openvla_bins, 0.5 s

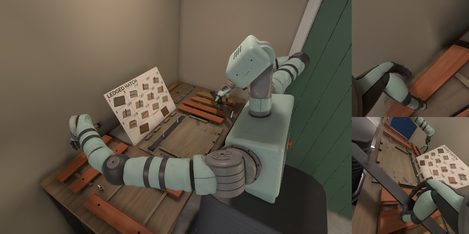R 273 -75 1127, 1 83 55, -95 18 -25, 15, tips 17 20 92, 15 57 93, 6 38 53. L -431 151 869, 9 83 56, 89 18 -42, 70, tips 12 2 104, 18 -81 105, 3 -80 105. Base. Camera 713, 1 -80 -60

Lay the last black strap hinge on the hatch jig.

115 149 103 126 70 84 1 128 128 128 128 128 128 128 128 128 128 128 128 128 128 128 222 128 128 128 128 128 128 128 128 128 128 128 128
